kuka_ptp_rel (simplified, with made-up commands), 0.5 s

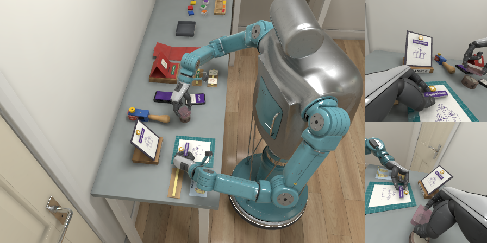R joints 33 45 -28 123 55 -74 30, 453 -163 86, -11 27 -96, 92 39 0, 27, tips 15 17 124, 15 72 125, 6 45 63. L joints 30 17 -28 87 72 -56 12, 494 10 16, -31 -76 -58, -93 38 0, 5, tips 15 -32 124, 16 -58 126, 6 -45 63. Torso joints 282. Base. Camera 632 724 1157, -12 -61 -78, -97 25 -5

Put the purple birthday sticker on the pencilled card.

R: GRIP(11.2)
L: GRIP(5.7)
L: SET_thumb({thumb_x -0.6, thumb_y 9.5, thumb_z 2.2})
L: SET_index({index_x -1.8, index_y -9.4, index_z 3.2})
